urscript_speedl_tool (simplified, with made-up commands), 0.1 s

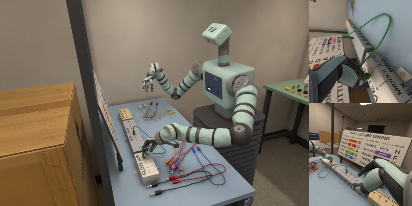R -60 477 1309, 19 77 -61, -83 -21 -52, 14, tips 13 21 104, 13 58 105, 5 37 63. L -84 645 839, -55 76 -33, 52 1 -85, 0, tips 10 -31 104, 13 -49 105, 6 -38 53. Base. Camera 1535, -2 40 92, 100 5 0

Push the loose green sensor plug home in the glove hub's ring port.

right: speedl(in_tool([0.000, 0.000, 0.000, 0.00, 0.00, 0.00]), a=5)
right: rq_move(210)
right: set_thumb([0.000, 0.000, 0.000])
right: set_index([0.000, 0.000, 0.000])
right: set_middle([0.000, 0.000, 0.000])
left: speedl(in_tool([0.014, 0.000, 0.013, 0.00, 0.00, 0.00]), a=5)
left: rq_move(254)
left: set_thumb([0.000, 0.000, 0.000])
left: set_index([0.000, 0.000, 0.000])
left: set_middle([0.000, 0.000, 0.000])
set_base([0.000, 0.000, 0.00])
